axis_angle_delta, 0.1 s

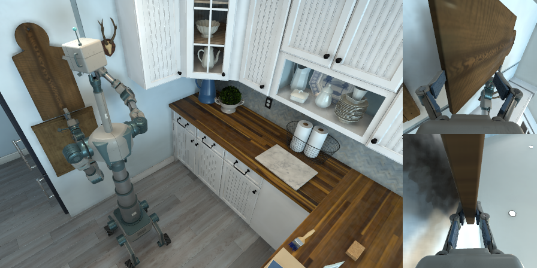R 586 -2 758, 9 87 49, -98 0 19, 20. L 476 132 418, 79 1 62, -62 -1 79, 96. Base. Camera -1284 355 1469, 57 -51 -64, -65 -76 3

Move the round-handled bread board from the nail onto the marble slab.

right position: -0.1 -0.1 0.1; rotation: -0.38 -0.81 -0.46 0.1; gripper: 0.0
left position: 0.1 -0.2 0.1; rotation: 0.01 -1.00 0.00 2.4
base: 0.0 0.0 0.0
